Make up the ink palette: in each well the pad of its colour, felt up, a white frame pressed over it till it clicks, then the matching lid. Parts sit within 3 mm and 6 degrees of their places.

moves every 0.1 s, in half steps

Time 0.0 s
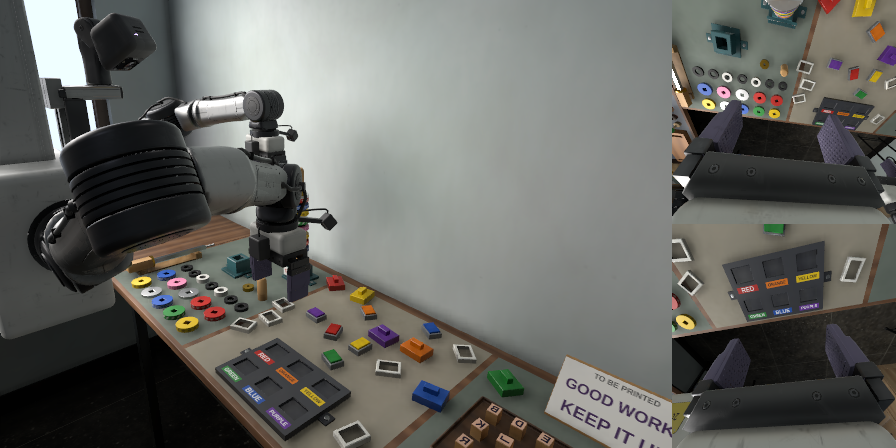C520 R474590419500600500569500428094e455525342 L455566513500600500569500428094e384534551

hold
R500498500 L500498500
R500490500e500490500 L500490500e500490500
R500480500e500480500 L500480500e500480500
R500472500e500470500 L500472500e500470500
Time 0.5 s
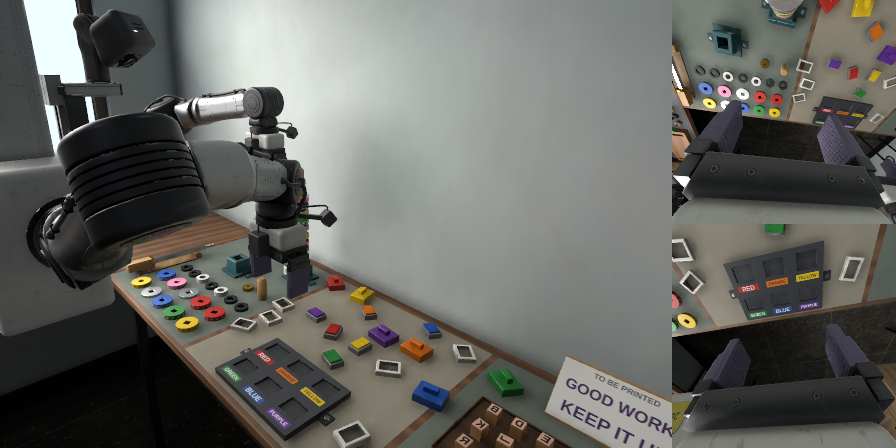C520 R474587419500600500569500428094e455523342 L455563513500600500569500428094e384531551

R500464500e500464500 L500464500e500464500
R500456500e498458499 L500454500e500458500
R500448500e496456498 L500448500e501454498
R500450500e498456499 L500452500e501454498
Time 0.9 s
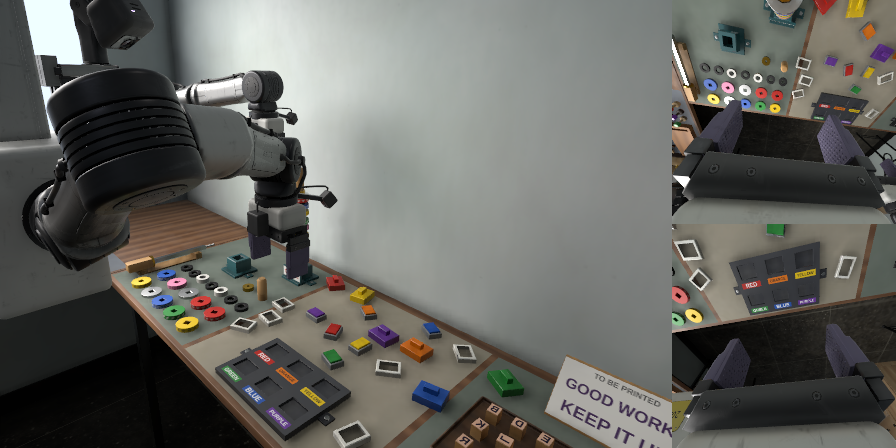C520 R474577419500600500569500428094e455514342 L455553513500600500569500428094e384522551

R502454501e500456500 L500456500e500456500
R500458500e500458500 L500458500e500458500
R500460500e500458500 L500458500e500460500
R500462500e502460501 L500462500e500460500
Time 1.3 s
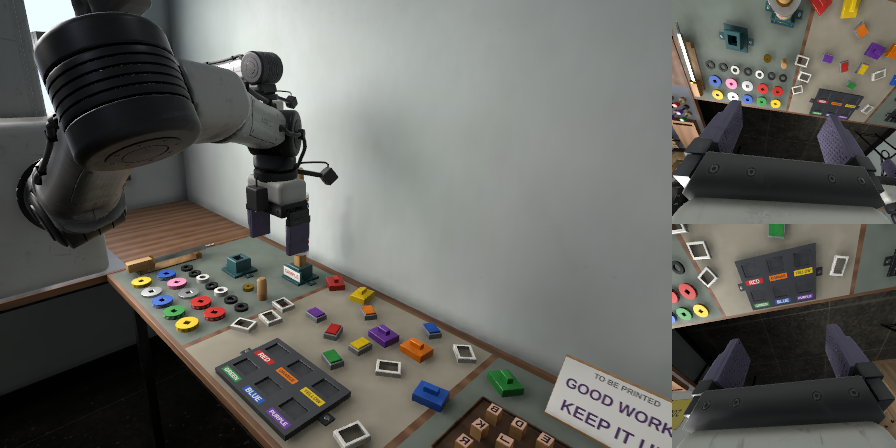C520 R474568419500600500569500428094e455504342 L455544513500600500569500428094e384513551

R500460500e500460500 L500462500e500460500
R500462500e500460500 L500462500e500460500
R500460500e500460500 L500458500e500460500
R500460500e500460500 L500460500e500460500
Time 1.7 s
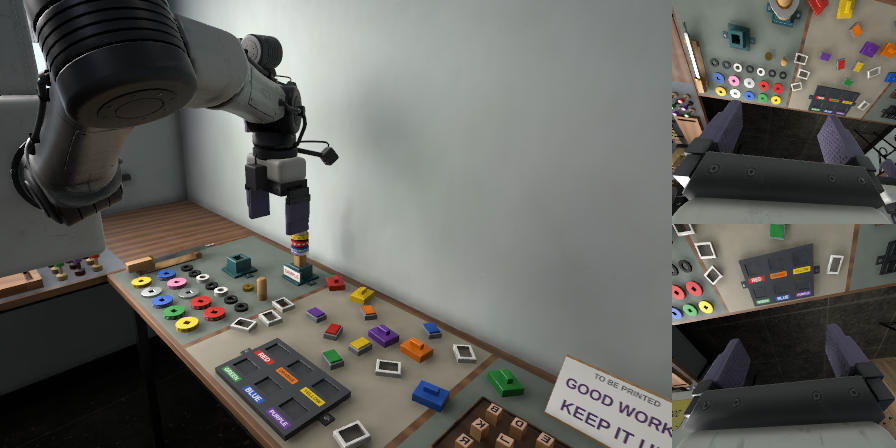C520 R474559419500600500569500428094e455495342 L455535513500600500569500428094e384504551

R500462500e500462500 L500462500e500462500
R500464500e502462501 L500464500e500464500
R500462500e500462500 L500462500e500462500
R500462500e500462500 L500462500e500462500
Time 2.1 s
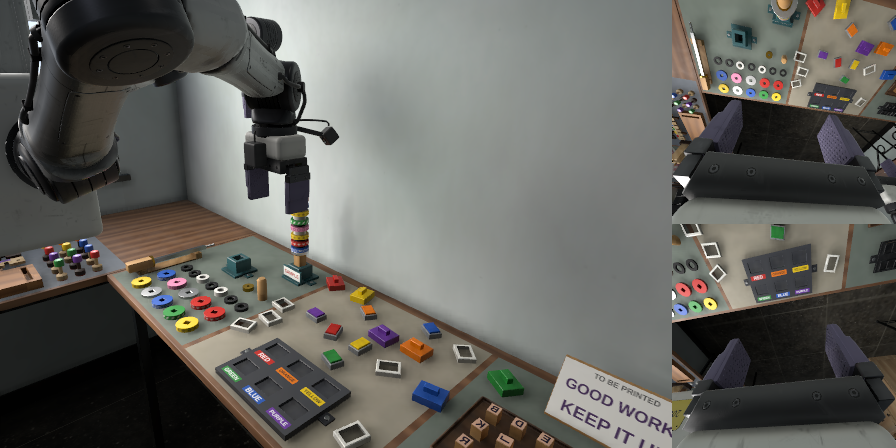C520 R474550419500600500569500428094e455487342 L455526513500600500569500428094e384495551

R500460500e500462500 L500462500e500460500
R500460500e500460500 L500462500e500460500
R500462500e500460500 L500460500e500460500
R500462500e500460500 L500460500e500462500
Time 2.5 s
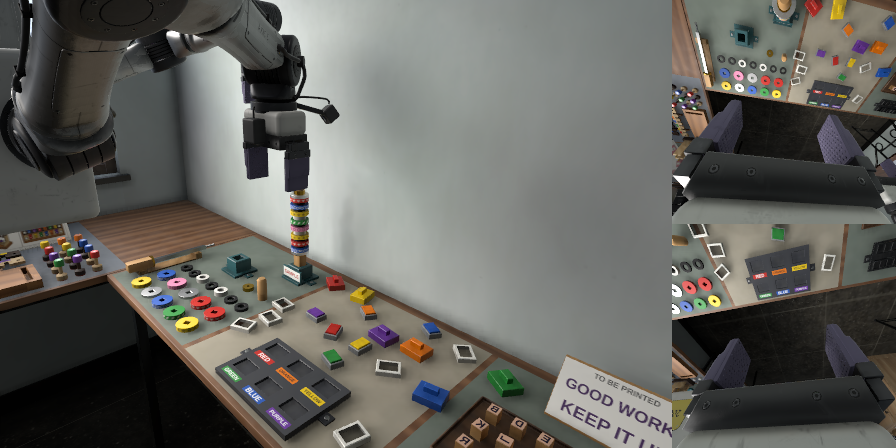C520 R474542419500600500569500428094e455478342 L455518513500600500569500428094e384486551

R500462500e500462500 L500460500e500462500
R500462500e500462500 L500464500e500462500
R500462500e500462500 L500462500e500462500
R500462500e502462501 L500462500e500462500
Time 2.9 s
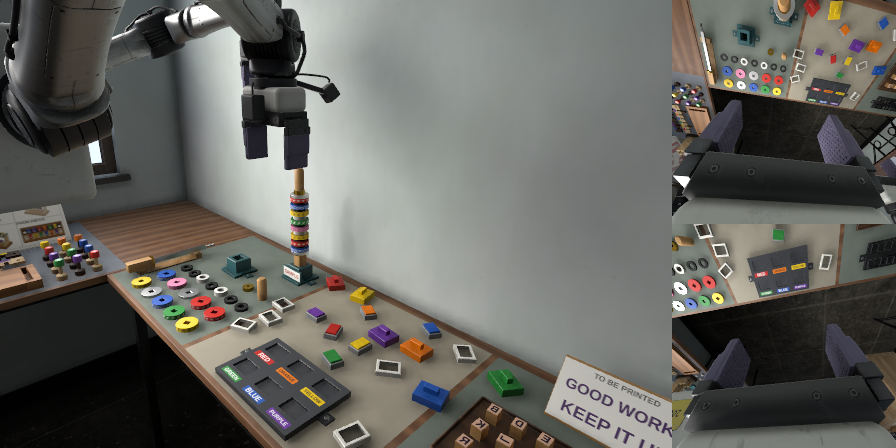C520 R474533419500600500569500428094e455470342 L455509513500600500569500428094e384478551

R500468500e504464500 L502468501e501464503
R500478500e504468500 L502478501e501470503
R500486500e502480501 L500486500e499482502
hold
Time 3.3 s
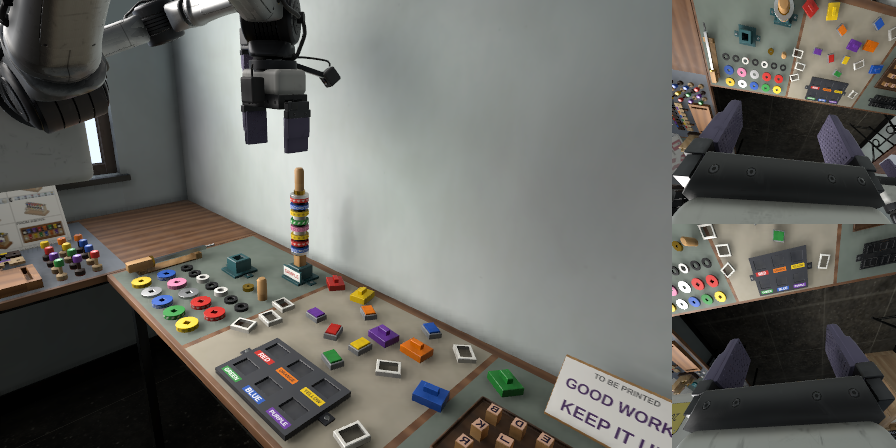C520 R474528419500600500569500428094e455463342 L455504513500600500569500428094e384472551

L498498499
hold
hold
hold
L478490495
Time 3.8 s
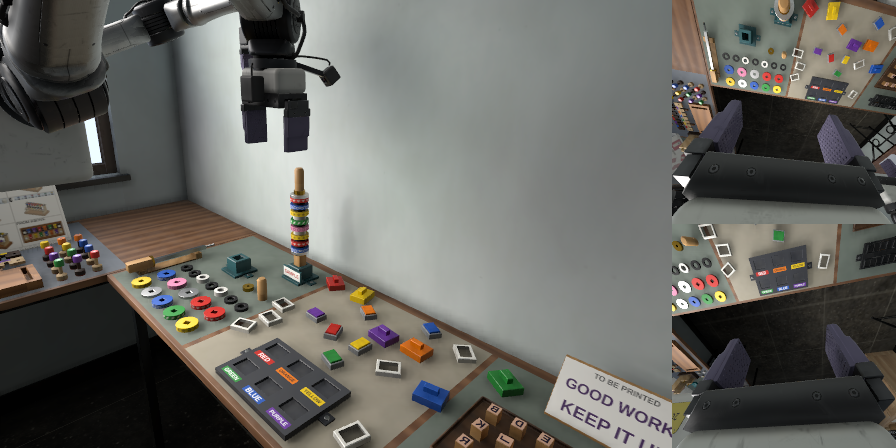C520 R474528419500600500569500428094e455463342 L455504513500600500569500428094e384472551

L454482486
L433474478
L419470474
L412466471
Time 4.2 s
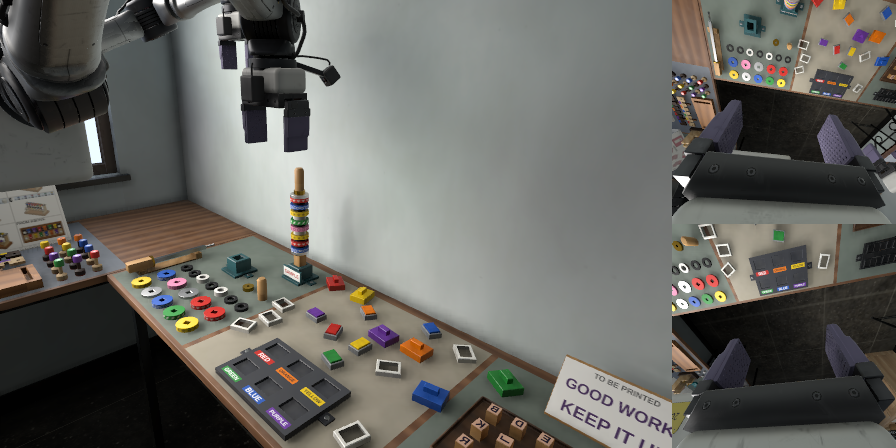C520 R474528419500600500569500428094e455463342 L441499509500600500569500428094e376468556

R500500500 L410466470e452468520
L412466471e453468516
L418468474e457470511
L433474478
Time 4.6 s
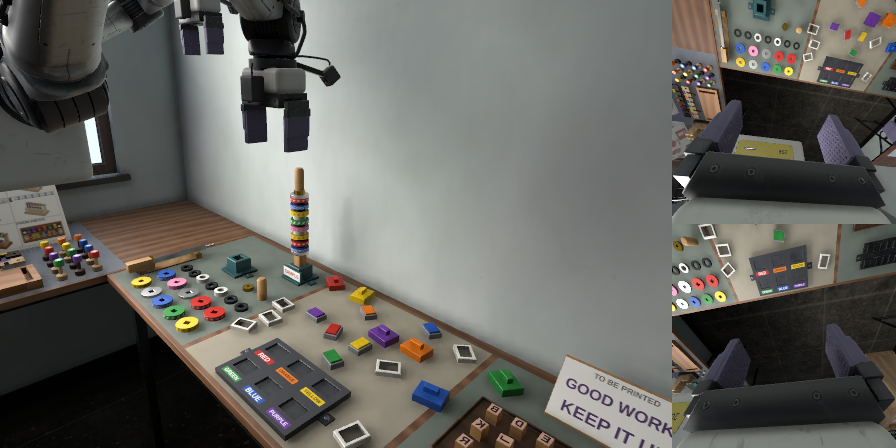C520 R474528419500600500569500428094e455463342 L422492502500600500569500428094e366461559

L451480482
L474488490
hold
hold
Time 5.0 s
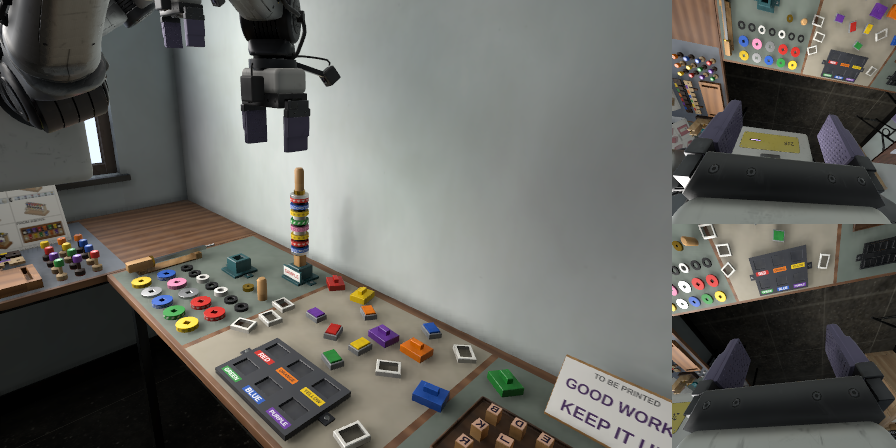C520 R474528419500600500569500428094e455463342 L416489500500600500569500428094e363459560

hold
B501500500
B508500500
L500500500 B520500500
B535500500
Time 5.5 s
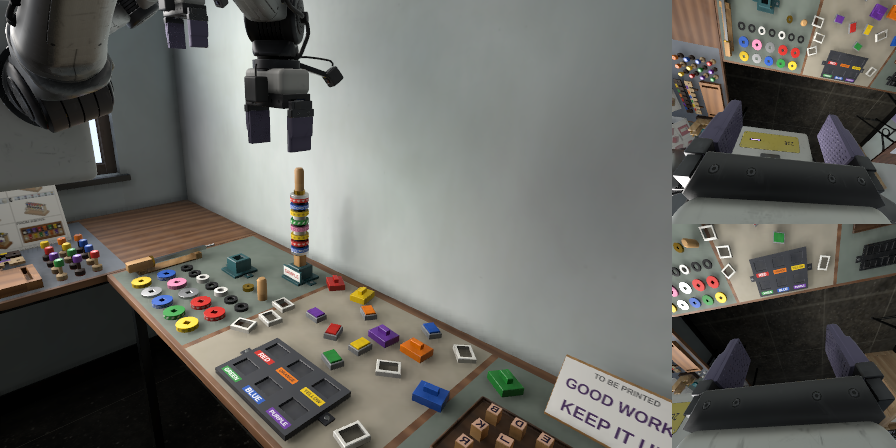C520 R477528421500600500569500428094e458463344 L418489502499600500569500428094e366459563

B547500500
B555500500
B559500499
B559500499
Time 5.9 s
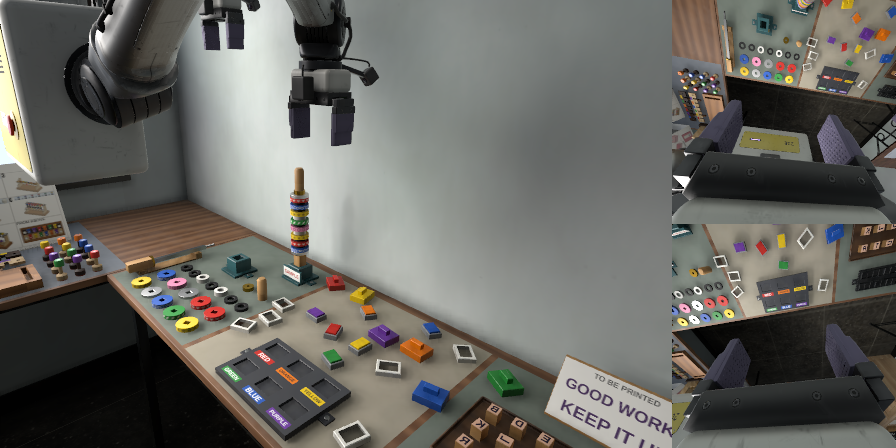C520 R494528437500600500569500428094e475463360 L435489518500600500569500428094e382459579

B554500500
B545500500
B534500500
B520500500
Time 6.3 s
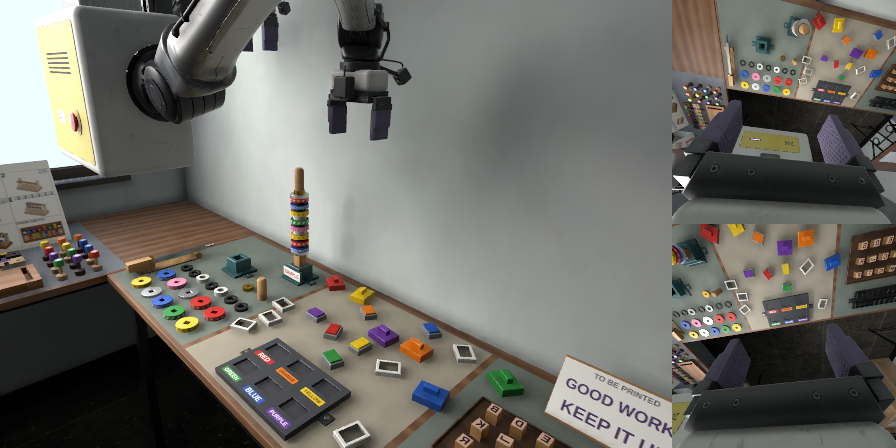C520 R509528452500600500569500428094e490463374 L450489533500600500569500428094e398459593

hold
hold
hold
hold
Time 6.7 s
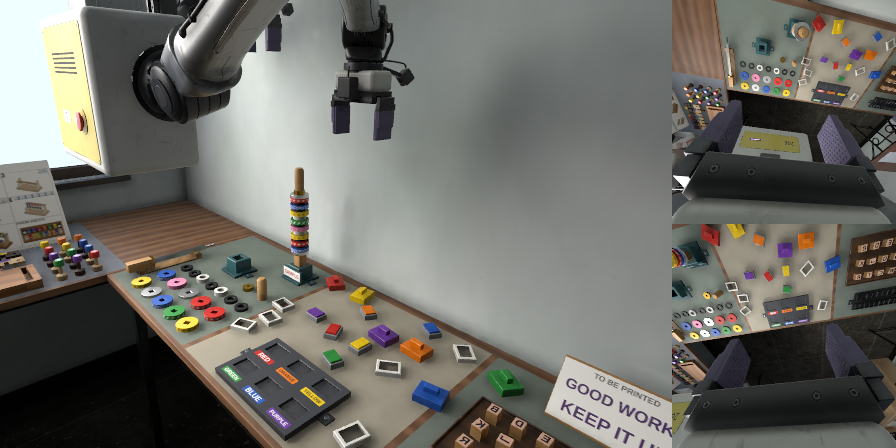C520 R509528452500600500569500428094e491463375 L451489533499600500569500428094e399459594

hold
hold
R505526489500502500464
R510554478500504500500
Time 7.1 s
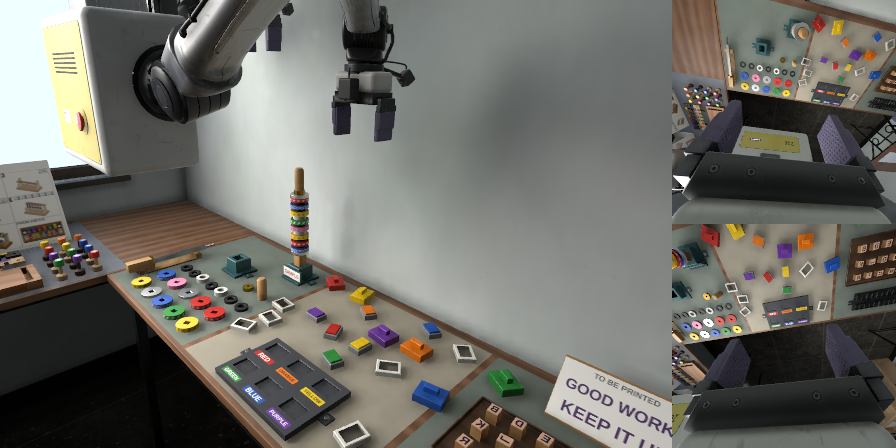C520 R510530452500600500569500427094e491464375 L451489534500600500569500428094e399459594

R505580474500506500500
R500596476500508500500
R496602480500508500500
R493602481500508500500
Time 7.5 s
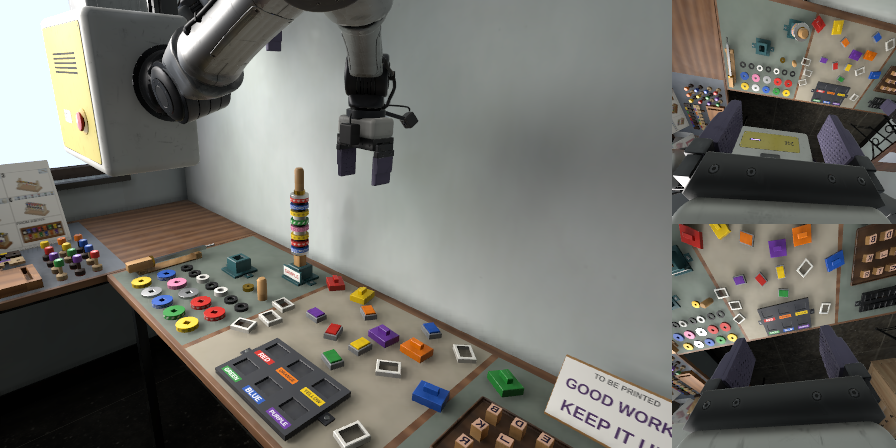C520 R511550447500600500565500424076e494470374 L451489534500600500569500428094e399459594

R490602484500508500500
R490602484500508500500
R489602486499506497500
R488600488499506497500
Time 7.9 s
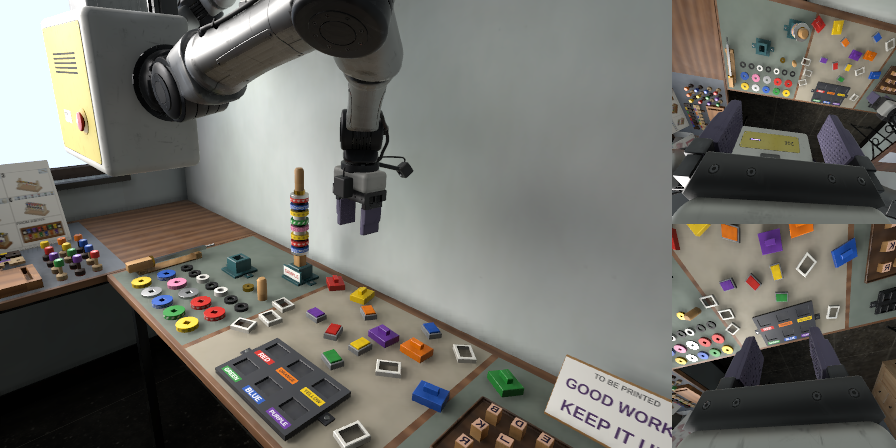C520 R509573443500600500560500420058e501482375 L451489534500600500569500428094e399459594

R488602488500508500500
R488602488500508500500
R487602490500508500500
R486602492500508500500
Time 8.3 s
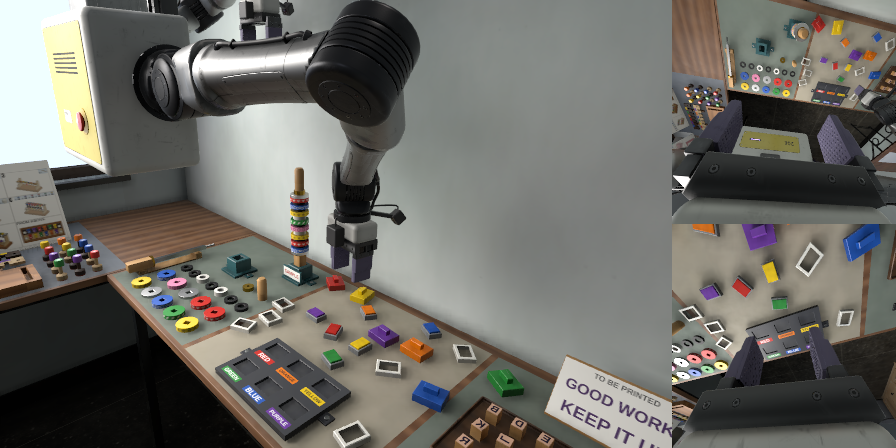C520 R506596441500600500555500417058e505501375 L451489534500600500569500428094e399459594

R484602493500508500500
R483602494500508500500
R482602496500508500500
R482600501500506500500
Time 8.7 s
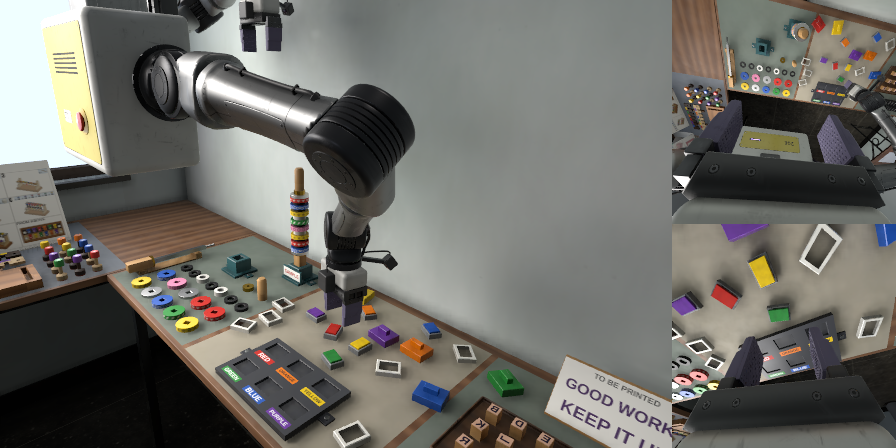C520 R502619439499600500550500413058e504521375 L451489534500600500569500428094e399459594

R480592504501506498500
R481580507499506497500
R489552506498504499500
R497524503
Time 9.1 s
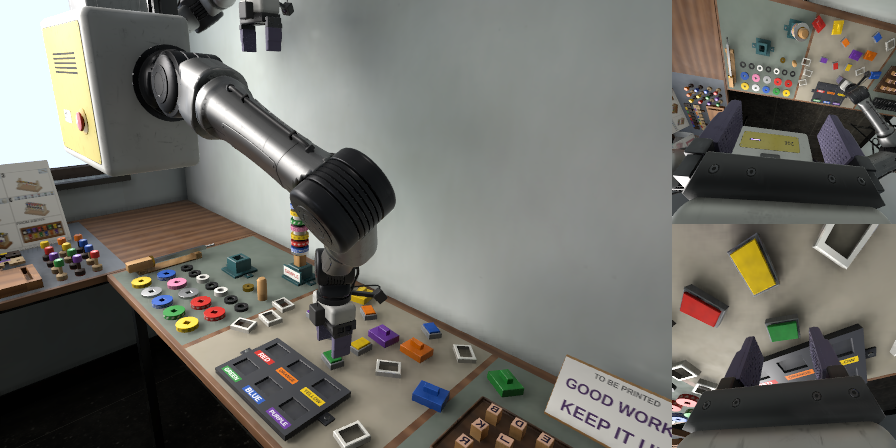C520 R498636441500600500547500412058e500538377 L451489534500600500569500428094e399459594

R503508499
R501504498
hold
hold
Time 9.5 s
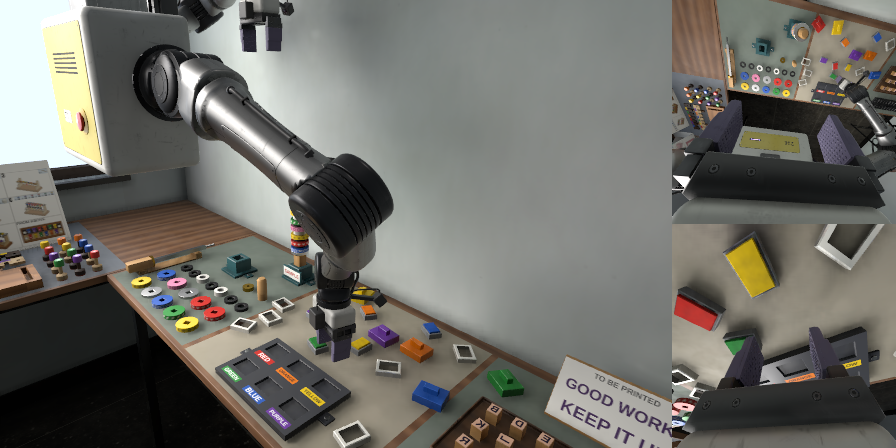C520 R498637440500600499547499412058e500539378 L451489534500600500569500428094e399459594

hold
R486494522
R470490546
R462490560
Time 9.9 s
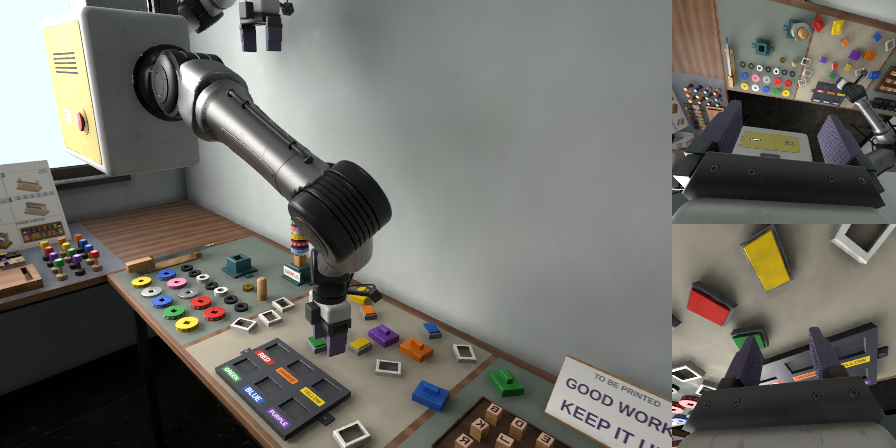C520 R495636445500600499547499412058e499542379 L451489534500600500569500428094e399459594

R463494558
R476504533
R492510512
R500510500
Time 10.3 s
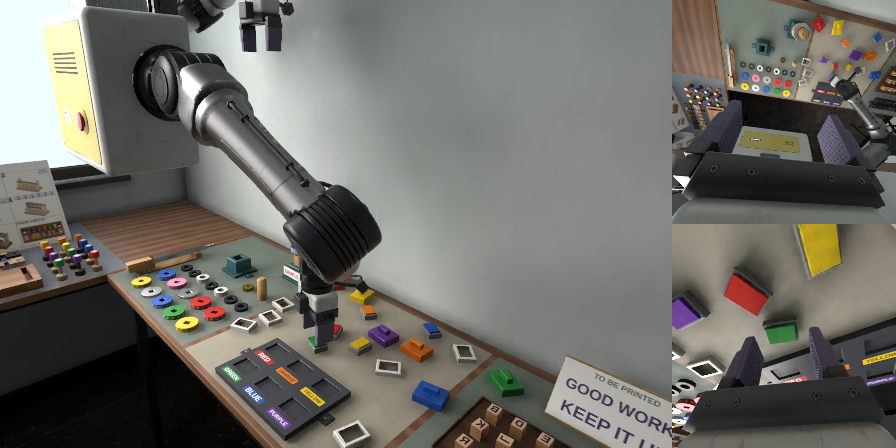C520 R490636453500600499547499412058e498550382 L451489534500600500569500428094e399459594

R501506498502500501500
hold
hold
hold
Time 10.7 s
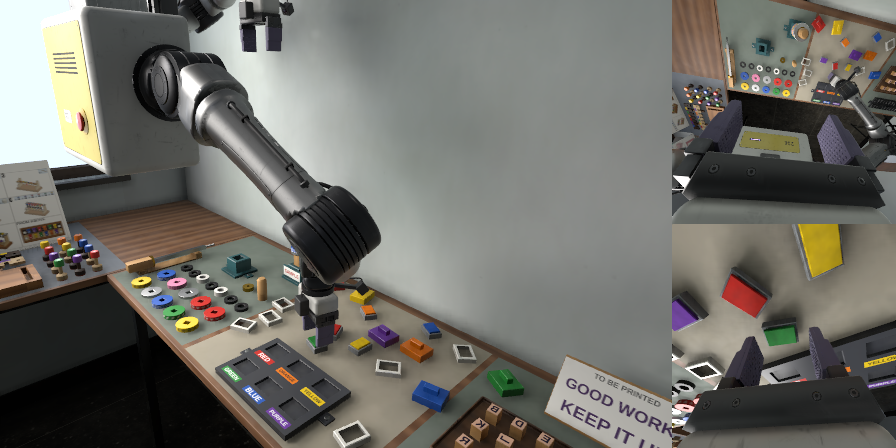C520 R490637453500600500547500412058e497550382 L451489534500600500569500428094e399459594

R498518504
R495536506500502500481
R496534505
R499518502
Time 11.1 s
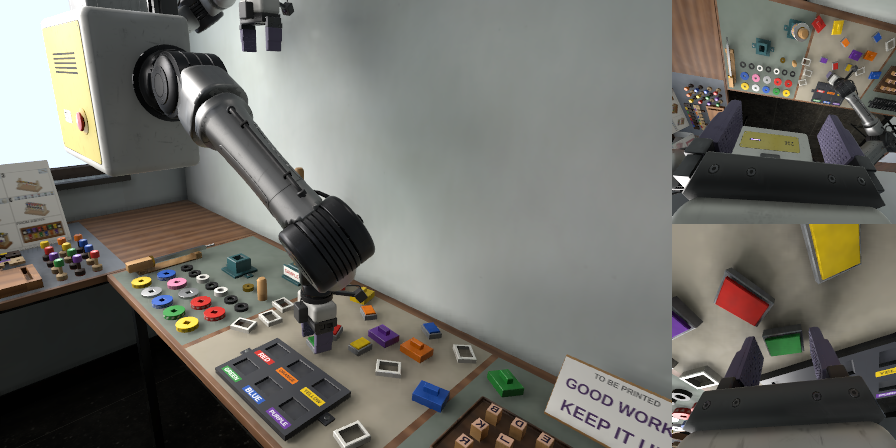C520 R489643454500600500546500411058e496554384 L451489534500600500569500428094e399459594

R502506501
R500502500
hold
hold
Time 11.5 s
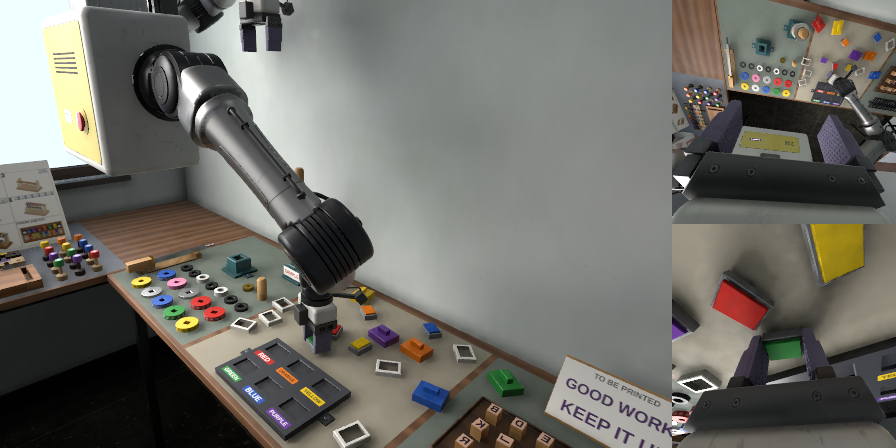C520 R489643454500600500546500411043e495555384 L451489534500600500569500428094e399459594

R490480493500496500500
R476462485500490500500
R454460470500486500500
R435468460500486500500
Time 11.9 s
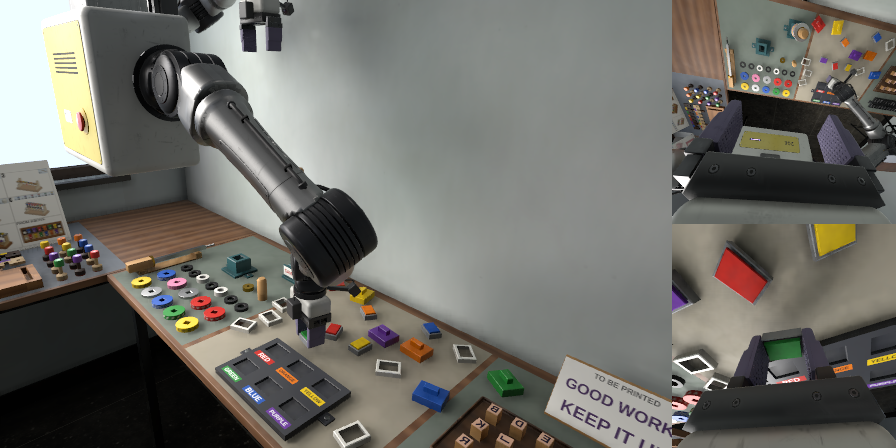C520 R484637450500600500552500414043e496550380 L451489534500600500569500428094e399459594

R424478455500484500500
R420488453500482500500
R420494453500482500500
R422498454500484500500
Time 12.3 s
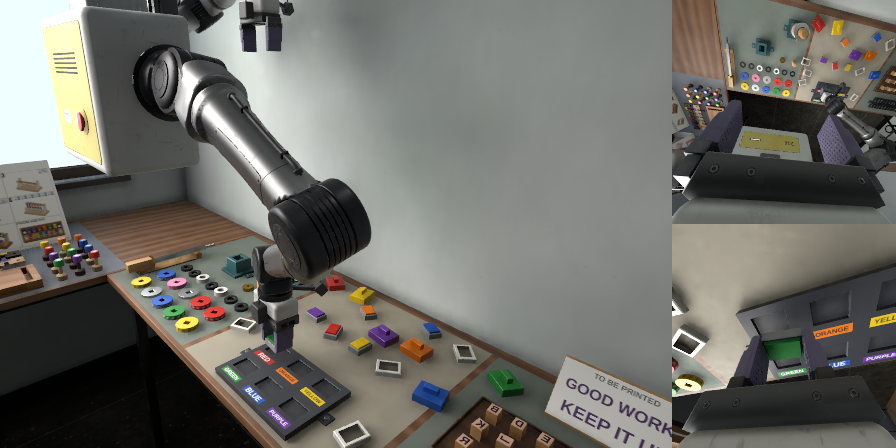C520 R467634440500600500562500422043e493545375 L451489534500600500569500428094e399459594

R429506457499486502500
R440514464497488501500e484508493
R465516480498492499500
R491514496
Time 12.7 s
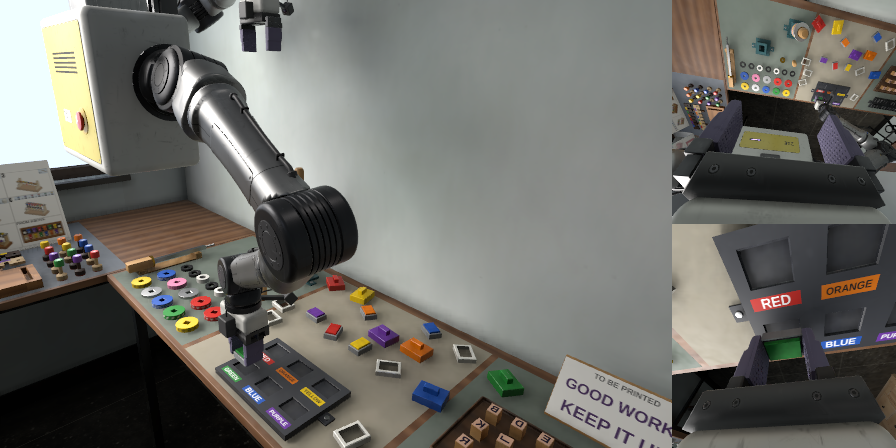C520 R455636432500600500569499428043e489546372 L451489534500600500569500428094e399459594

R500508500
R502504501
hold
hold
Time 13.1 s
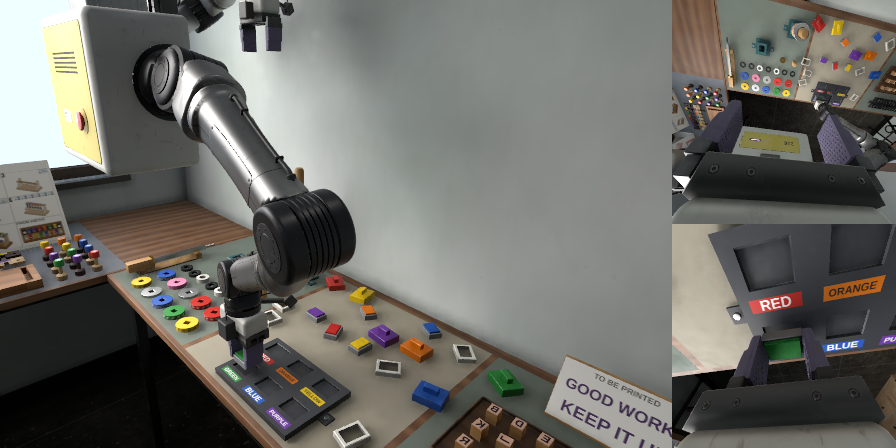C520 R455637432500600500569499428043e489547372 L451489534500600500569500428094e399459594

R500500500
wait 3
R500510500
R498520499
R498520499
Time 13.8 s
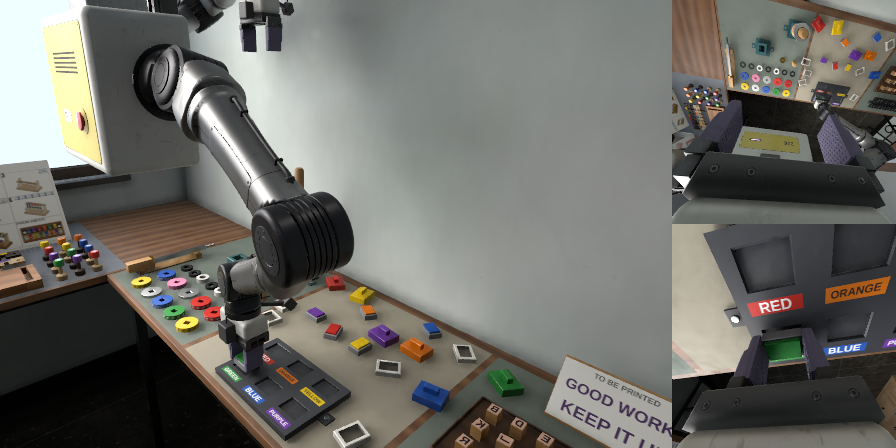C520 R455640432500600500569499428043e488548373 L451489534500600500569500428094e399459594

R498514499502500501511
R500508500
hold
hold
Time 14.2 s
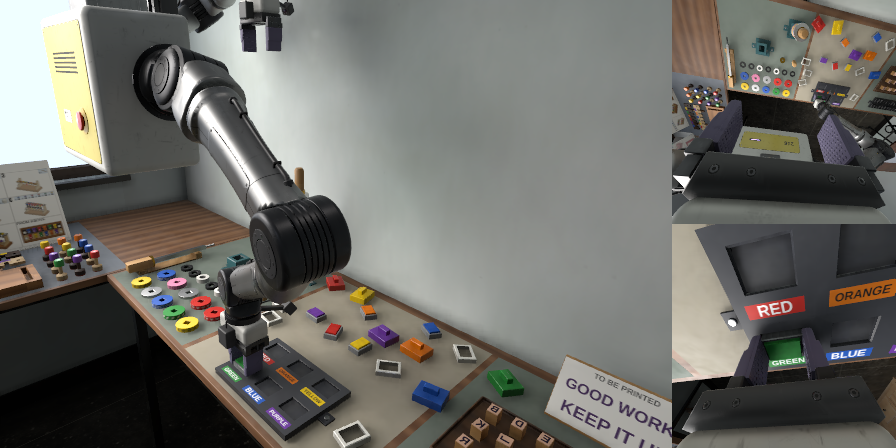C520 R454641432500600500569500428043e487549373 L451489534500600500569500428094e399459594

hold
hold
hold
hold
R515476505500494500500
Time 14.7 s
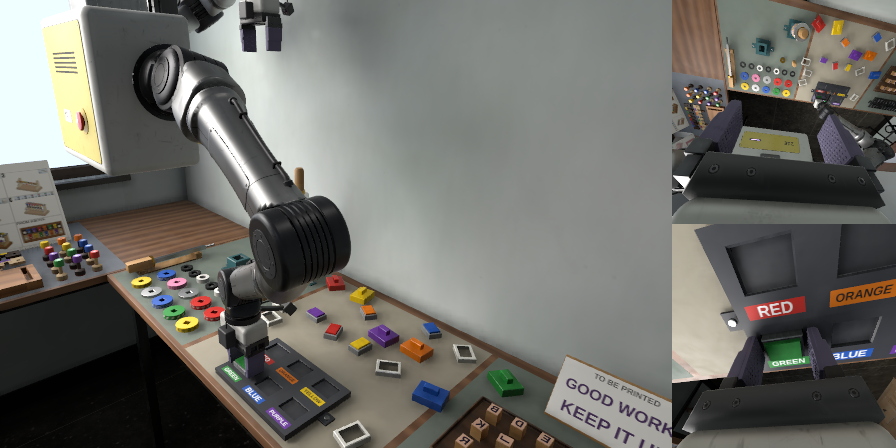C520 R454642432500600500569500428054e487549373 L451489534500600500569500428094e399459594

R534454511500486500492
R565454521500478500500
R587468531500474500500
R598478536500472500500
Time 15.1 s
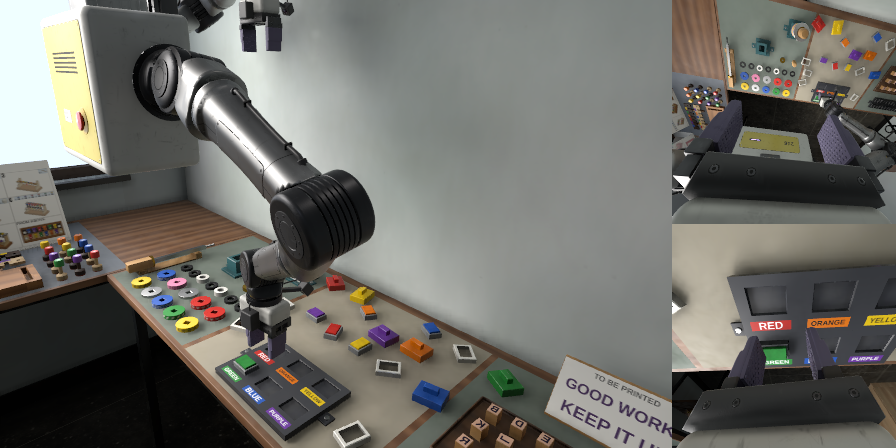C520 R467633437500600500579500439047e495541375 L451489534500600500569500428094e399459594

R603486535500470500500
R603492535500470500500
R603494535500472500500
R603496535500472500500
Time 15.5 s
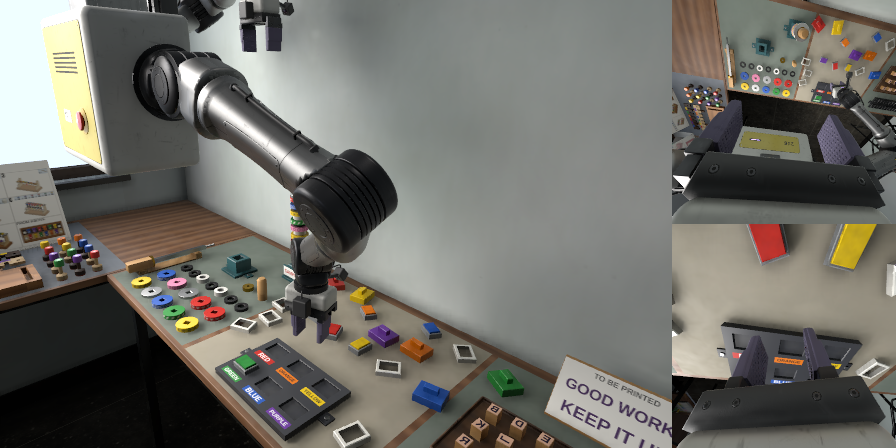C520 R490631445499600500591501458046e502537379 L451489534500600500569500428094e399459594

R603498535500470500500
R603500535501470498500
R603502535501470498500
R603502535500470500500
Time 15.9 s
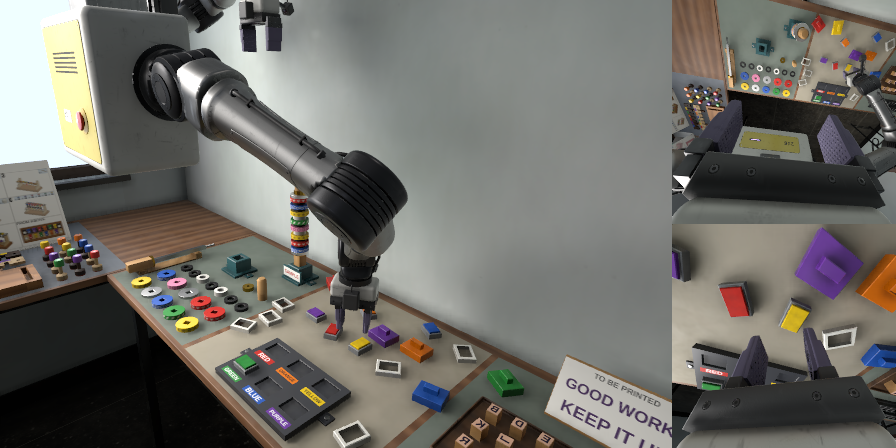C520 R509630452500600500597500476046e506539385 L451489534500600500569500428094e399459594

R603502535500470500500
R601504535499470497500
R601508535499470497500
R601510535500470500500
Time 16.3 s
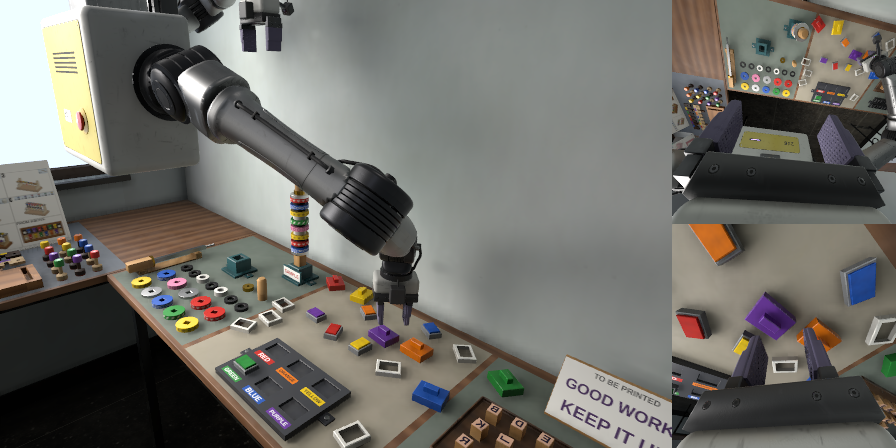C520 R532631460500600500600500499046e510545394 L451489534500600500569500428094e399459594

R601510535500472500500
R593514531501474498500
R577518528501476498500
R544518515498484499500
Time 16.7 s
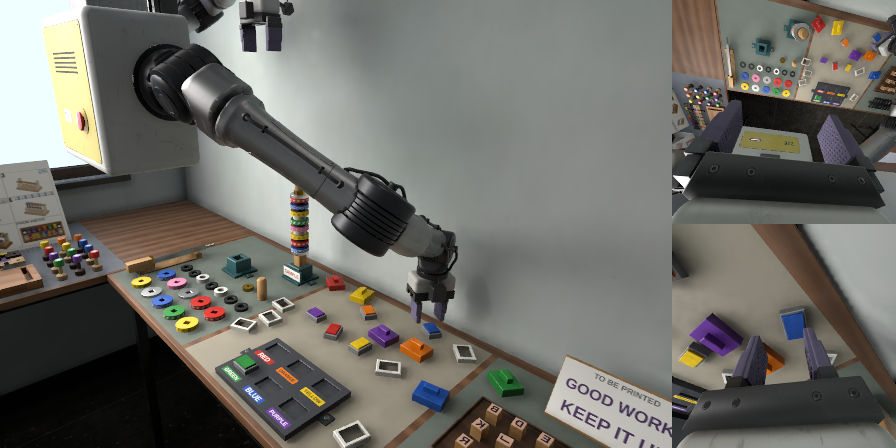C520 R555634468499600501598501521046e513552408 L451489534500600500569500428094e399459594

R514516504
R499512497
R499508497
hold
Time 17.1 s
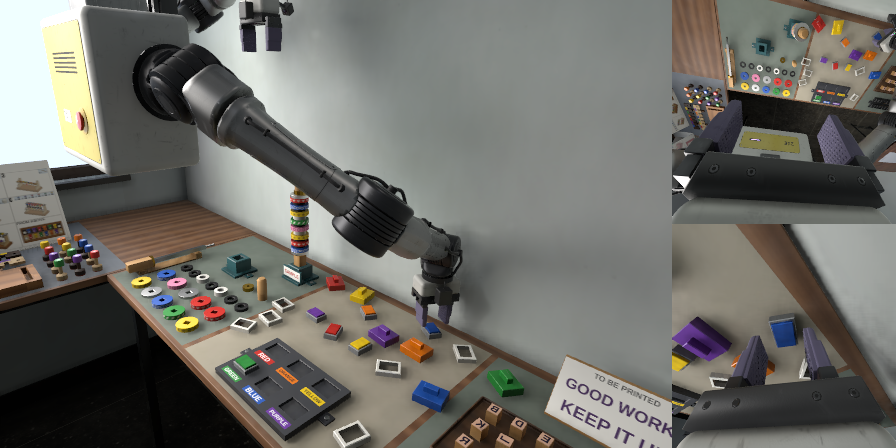C520 R557637469500600500597501524046e513553411 L451489534500600500569500428094e399459594

hold
R498500499
hold
R500504500
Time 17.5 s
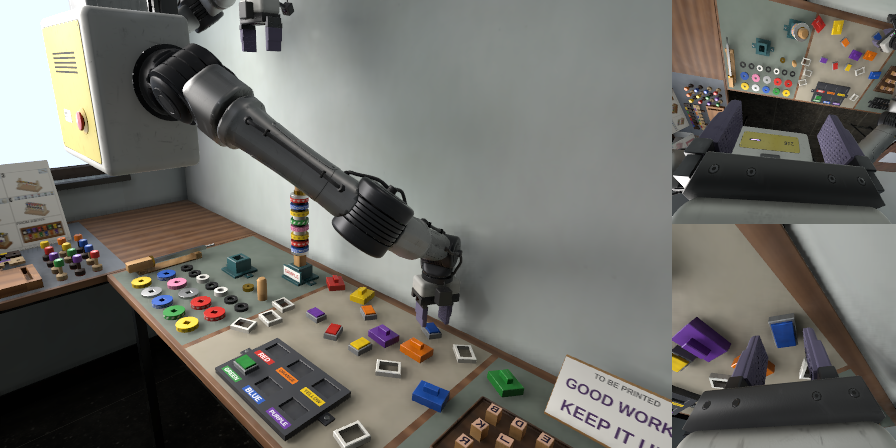C520 R557637469500600500597500524046e513553411 L451489534500600500569500428094e399459594

R500520500
R500534500500500500481
R500530500
R500518500
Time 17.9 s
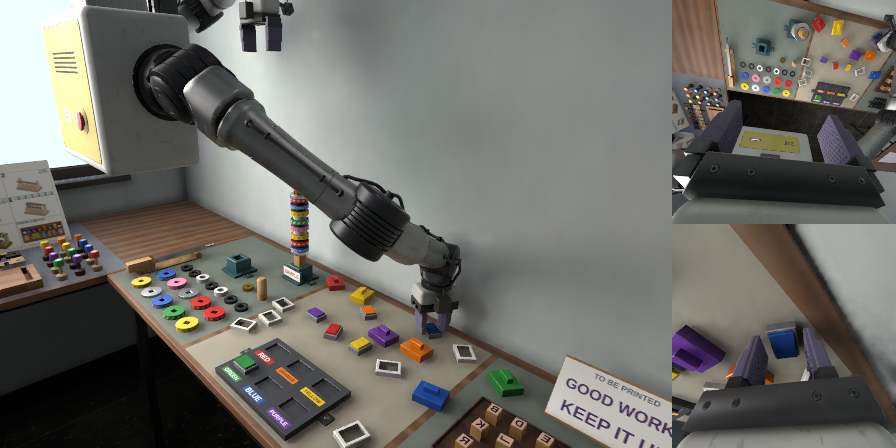C520 R557643469500600500597501524046e512556413 L451489534500600500569500428094e399459594

R502508501
hold
hold
hold
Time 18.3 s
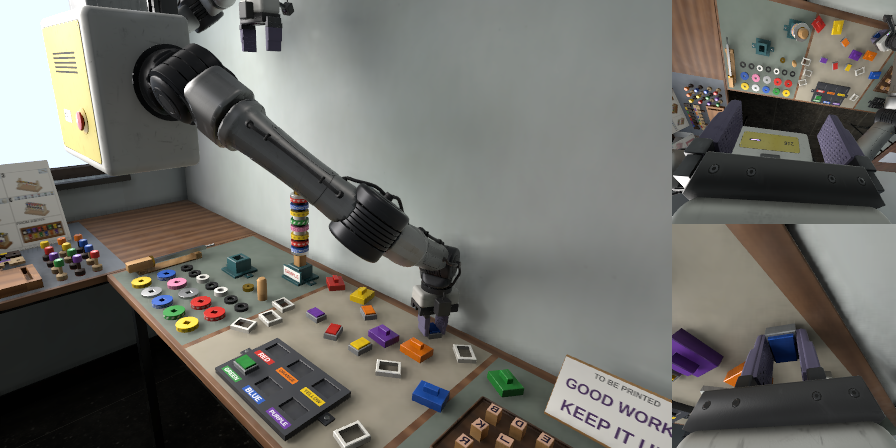C520 R557644469500600500597500524031e512557414 L451489534500600500569500428094e399459594

hold
R489474495501496498496
R473450486500492500500
R451446467500490500500
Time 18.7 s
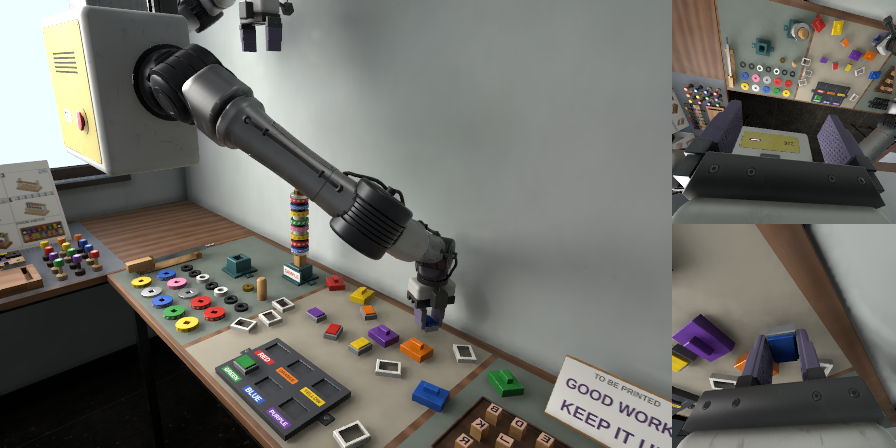C520 R553637467501600500596500528031e512553409 L451489534500600500569500428094e399459594

R428458456500488500500e495446423
R412470451499486502500
R410480451501484503500
R410486451501484503500
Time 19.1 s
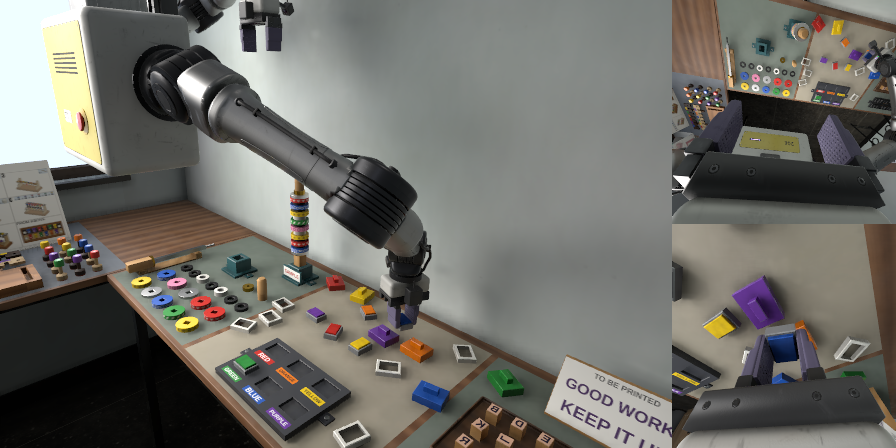C520 R534630456500600500592500538031e510542393 L451489534500600500569500428094e399459594

R409490448500486500500
R408494447500486500500
R407498449499486502500
R409500450499486502500
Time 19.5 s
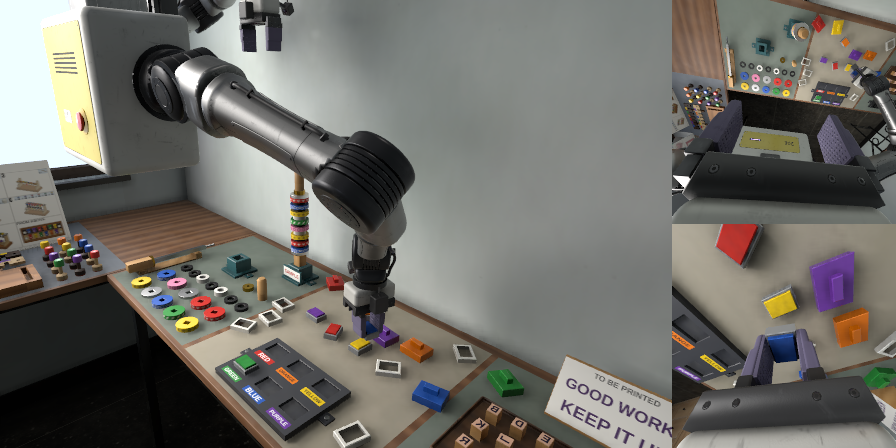C520 R514629445500600500588500548031e507533382 L451489534500600500569500428094e399459594

R409502450500486500500
R410504451500486500500
R409506450499486502500
R410506451499486502500
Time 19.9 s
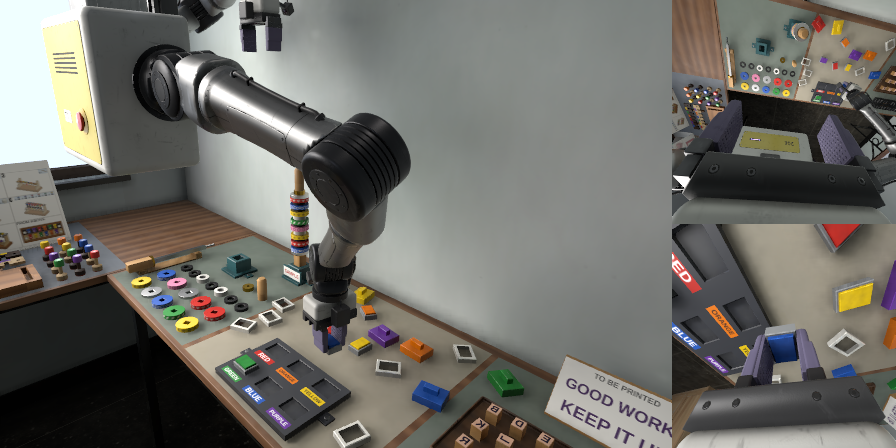C520 R494630433500600500582500557031e504526377 L451489534500600500569500428094e399459594

R410508451500484500500
R411512449500484500500
R410516451500486500500
R419520457500488500500
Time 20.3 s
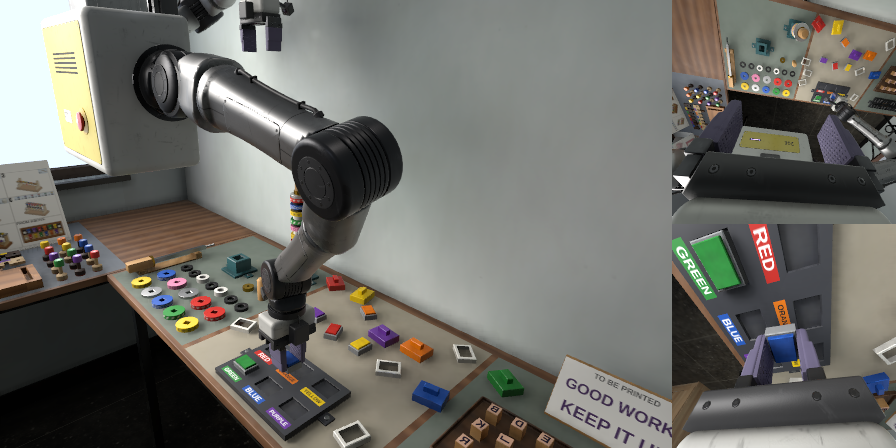C520 R475633422500600500575500566031e501526374 L451489534500600500569500428094e399459594

R433524463499490502500
R462522478499494502500
R488516492
R500508500
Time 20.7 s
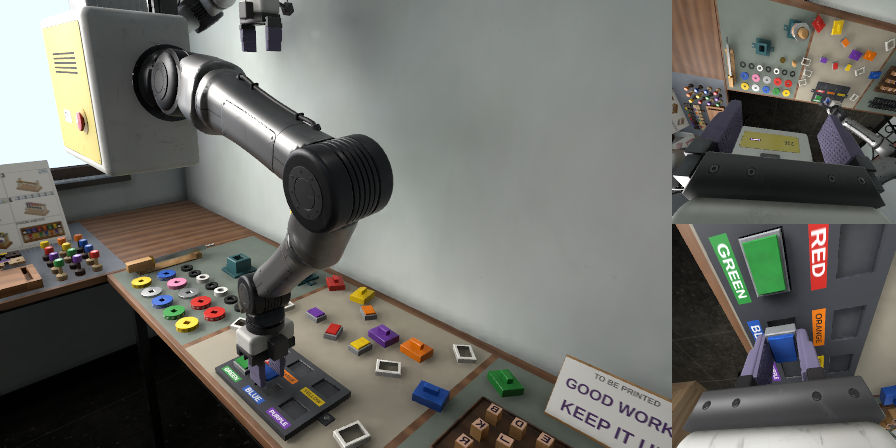C520 R468637418500600500573500569031e499530373 L451489534500600500569500428094e399459594

R502504501
hold
hold
hold
R501510498
